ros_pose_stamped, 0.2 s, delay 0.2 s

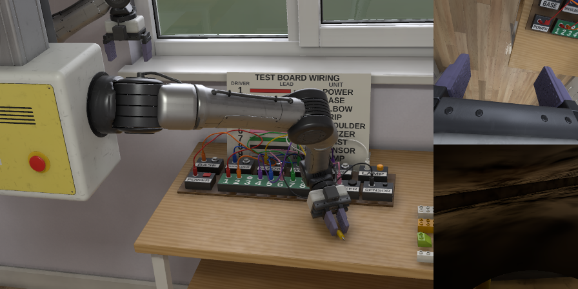R 317 -587 22, -77 -43 -47, 49 -87 0, 19. L 506 -7 399, 0 0 -100, 0 -100 0, 94. Base. Camera -1072 -758 974, 85 28 -45, 27 -96 -9
right_pose: {position: {x: 0.3167, y: -0.5875, z: 0.0224}, orientation: {x: 0.828, y: 0.218, z: -0.499, w: 0.130}}
right_gripper: {position: 0.0185}
left_pose: {position: {x: 0.5062, y: -0.0071, z: 0.3990}, orientation: {x: -1.000, y: 0.000, z: 0.000, w: 0.000}}
left_gripper: {position: 0.0940}
base: {forward: 0.0000, left: 0.0000, turn_left: 0.000}

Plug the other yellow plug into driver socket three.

right_pose: {position: {x: 0.3169, y: -0.5874, z: 0.0227}, orientation: {x: 0.829, y: 0.218, z: -0.499, w: 0.129}}
right_gripper: {position: 0.0005}
left_pose: {position: {x: 0.5060, y: -0.0070, z: 0.3991}, orientation: {x: -1.000, y: 0.000, z: 0.000, w: 0.000}}
base: {forward: -0.0001, left: 0.0000, turn_left: 0.000}
